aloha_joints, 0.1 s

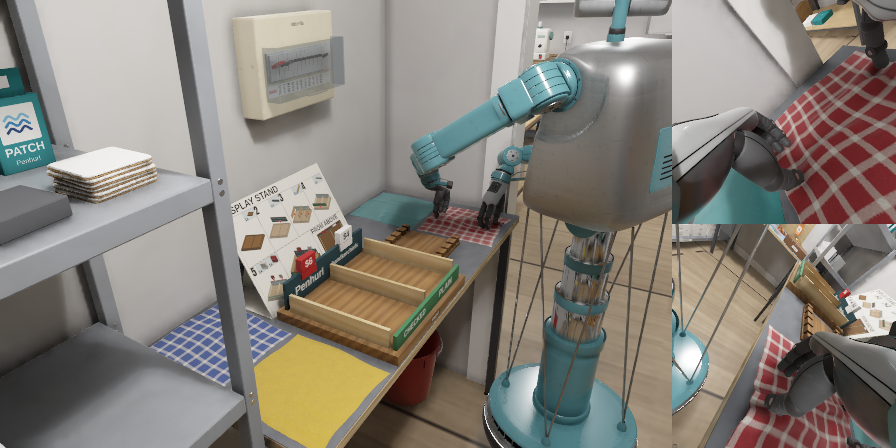R joints 35 13 -68 83 61 -59 -51, 320 48 24, 2 -1 -100, -22 97 -1, 40, tips 15 20 124, 21 74 125, 4 74 125. L joints 53 31 -81 70 83 -35 -36, 485 121 26, -1 1 -100, -44 90 1, 39, tips 15 -20 125, 21 -74 125, 4 -74 125. Torso joints 418. Base. Camera -732 1231 742, 79 -45 -42, -51 -86 -4
[0.922, 0.534, -1.418, 1.217, 1.445, -0.609, -0.629, 0.41, 0.015, -0.020, 0.125, 0.021, -0.074, 0.125, 0.004, -0.074, 0.125, 0.606, 0.225, -1.190, 1.448, 1.058, -1.026, -0.891, 0.41, 0.015, 0.020, 0.124, 0.021, 0.074, 0.125, 0.004, 0.074, 0.125, 0.418, 0.000, 0.000, 0.000]

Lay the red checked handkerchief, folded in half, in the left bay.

[0.912, 0.520, -1.413, 1.189, 1.457, -0.602, -0.655, 0.41, 0.016, -0.019, 0.125, 0.021, -0.074, 0.125, 0.004, -0.074, 0.125, 0.601, 0.220, -1.192, 1.434, 1.058, -1.018, -0.900, 0.42, 0.015, 0.019, 0.124, 0.021, 0.074, 0.125, 0.004, 0.075, 0.125, 0.418, 0.000, 0.000, 0.000]
